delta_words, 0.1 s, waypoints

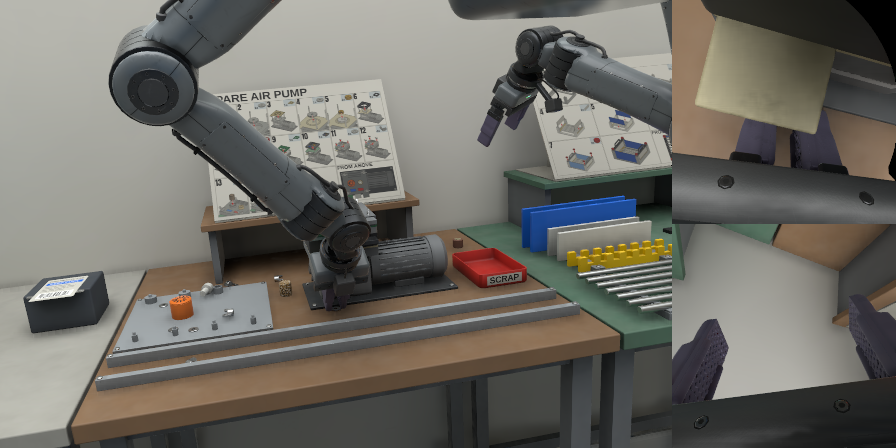R 346 133 1237, -22 79 56, -75 23 -62, 94. L -36 390 971, -14 83 55, 97 0 25, 16. Base. Camera 1268, -2 24 97, 100 9 0

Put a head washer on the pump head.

R right 1 tipaway 0 L tipaway 0 close 5 B500499501
